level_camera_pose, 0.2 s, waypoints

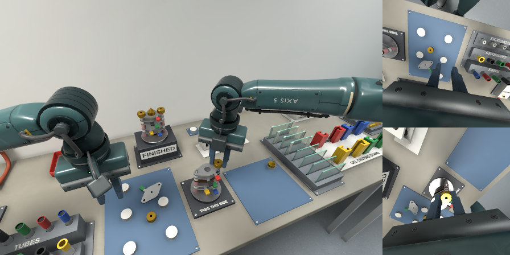R 77 381 348, -1 100 -1, 94 0 -35, 25. L -173 349 222, 0 100 1, -93 0 -36, 26. Base. Head 0 37. Camera 505, 0 60 80, 100 0 0
R519595337499600499594500465025 L457587305500600501407500464026 B500500500 E500500

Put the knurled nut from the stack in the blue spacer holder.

R519595337500600499599500515021
